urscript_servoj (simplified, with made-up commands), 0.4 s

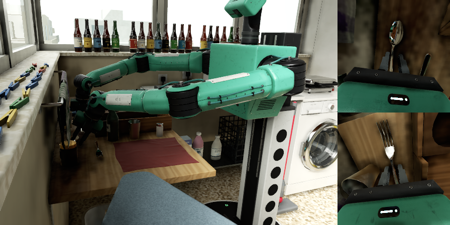R joints 86 43 -99 70 -95 74 -58, 731 -379 16, 10 -6 -99, -99 6 -10, 24. L joints 81 -2 -94 57 64 -55 -30, 771 -138 23, 47 -25 -85, -87 6 -50, 24. Torso joints 591. Camera 828 925 450, -38 -88 -28, -92 39 3
right: servoj([1.5033, 0.7581, -1.7271, 1.2238, -1.6515, 1.2982, -1.0172])
right: rq_move(200)
left: servoj([1.4085, -0.0295, -1.6482, 0.9893, 1.1245, -0.9578, -0.5270])
left: rq_move(199)
set_torso([0.591])

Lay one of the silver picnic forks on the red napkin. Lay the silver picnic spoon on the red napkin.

right: servoj([1.5033, 0.7548, -1.7262, 1.2194, -1.6497, 1.2991, -1.0190])
right: rq_move(214)
left: servoj([1.4063, -0.0358, -1.6433, 0.9689, 1.1350, -0.9532, -0.5546])
left: rq_move(213)
